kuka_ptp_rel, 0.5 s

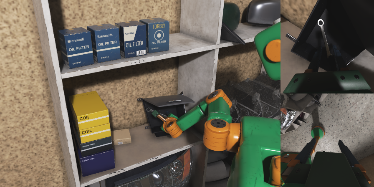R joints 153 -4 141 44 21 115 154, 348 -251 369, 0 0 -100, 0 -100 0, 80. L joints 92 -3 130 106 -1 -74 109, 469 427 94, 87 36 -33, 47 -42 78, 36. Torso joints 902. Camera -578 184 743, 85 30 -44, 32 -95 -3

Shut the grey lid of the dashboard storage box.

R: PTP_REL {A1 -0.43, A2 0.27, A3 0.04, A4 -0.91, A5 0.08, A6 0.39, A7 0.24}
L: PTP_REL {A1 1.15, A2 -1.49, A3 -1.09, A4 9.37, A5 1.81, A6 -5.04, A7 1.40}
